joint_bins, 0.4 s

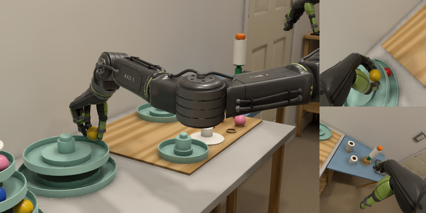R joints 95 63 -57 106 -103 97 -142, 477 -316 294, 0 0 -100, 100 0 0, 96, tips 15 -12 123, 21 106 124, 4 106 125, -13 107 122, -28 104 102. L joints 77 78 -74 84 77 -57 16, 522 516 97, 0 0 -100, -99 -14 0, 31, tips 15 -22 124, 24 -69 125, 6 -68 125, -11 -42 56, -22 -42 51. Torso joints 317. Base. Camera -483 1141 543, 73 -62 -30, -65 -76 1

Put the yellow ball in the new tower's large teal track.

128 128 128 128 128 128 128 255 128 128 128 128 128 128 128 128 128 128 128 128 128 128 128 125 128 127 129 127 131 130 44 128 128 128 128 128 128 128 128 128 128 128 128 128 128 128 128 128 128 128
